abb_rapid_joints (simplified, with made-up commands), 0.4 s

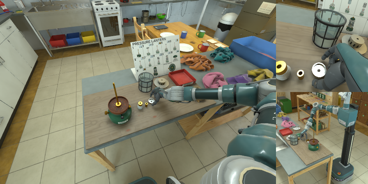R joints 82 74 -117 106 -148 23 -84, 527 -277 38, 11 41 -91, 97 -25 1, 39, tips 15 10 125, 15 84 125, 6 43 71, -10 40 61, -22 39 56. Torso joints 706. Base. Head -20 48. Camera 128 -32 625, 63 -23 -74, -34 -94 0
MoveAbsJ [82.4,73.6,-116.8,106.5,-147.8,22.8,-83.6], v10, fine, tool0;
g_MoveTo 38.8;
Set_thumb [14.9,9.7,124.5];
Set_index [14.9,83.8,125.1];
Set_middle [6.2,43.2,70.9];
Set_ring [-10.1,40.3,61.4];
Set_little [-21.5,39.3,55.8];
Set_torso [705.5];
Set_base [0.0,0.0,0.0];
Set_head [-19.9,47.9];

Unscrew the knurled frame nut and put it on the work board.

MoveAbsJ [92.1,72.3,-117.2,115.6,-135.6,30.2,-94.2], v300, fine, tool0;
g_MoveTo 24.3;
Set_thumb [15.0,20.9,124.2];
Set_index [15.0,72.9,125.1];
Set_middle [6.2,43.6,74.0];
Set_ring [-9.8,40.1,66.1];
Set_little [-20.6,39.4,59.7];
Set_base [-0.1,-0.1,0.0];
